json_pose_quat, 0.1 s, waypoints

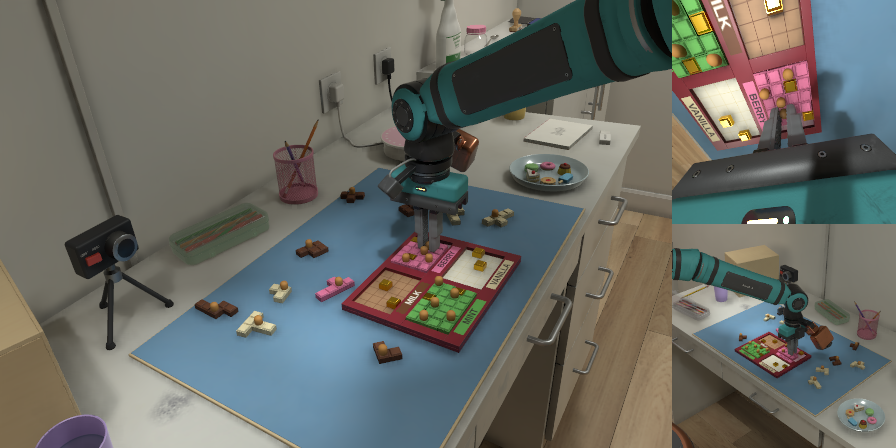R 669 -229 39, 0 0 -100, 100 9 0, 10. Camera 261 430 527, 59 -64 -50, -77 -64 -9
{"arm": {"position": [0.669, -0.229, 0.039], "rotation": [0.002, 0.675, 0.738, -0.001], "gripper": 0.010}}

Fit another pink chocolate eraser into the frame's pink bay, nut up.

{"arm": {"gripper": 0.020}}
